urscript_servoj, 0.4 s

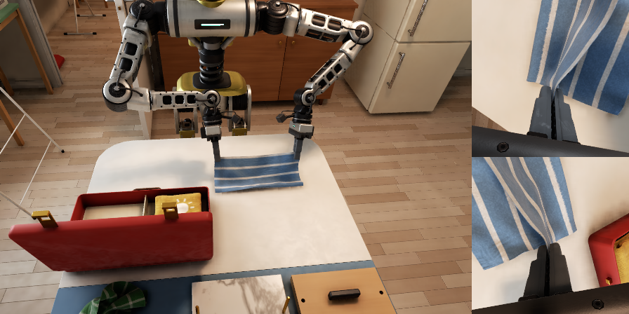R joints 60 20 -101 115 25 -85 17, 367 -4 78, 50 8 -86, 87 -9 49, 2. L joints 68 76 -111 125 26 -43 -10, 375 280 76, 49 -12 -86, -87 -3 -49, 2. Torso joints 473. Base. Camera 1170 -54 841, -72 10 -68, 11 99 3
servoj([1.0515, 0.3459, -1.7714, 2.0083, 0.4315, -1.4839, 0.2992]) # right
rq_move(251) # right
servoj([1.1942, 1.3290, -1.9382, 2.1894, 0.4548, -0.7428, -0.1817]) # left
rq_move(251) # left
set_torso([0.473])
set_base([0.000, 0.000, 0.0000])

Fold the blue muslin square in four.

servoj([0.9650, 0.3099, -1.8781, 2.0143, 0.2011, -1.5520, 0.4132]) # right
rq_move(254) # right
servoj([1.0064, 1.3369, -1.9322, 2.2040, 0.0193, -0.7331, 0.1134]) # left
rq_move(248) # left
set_base([0.000, 0.000, -0.0001])
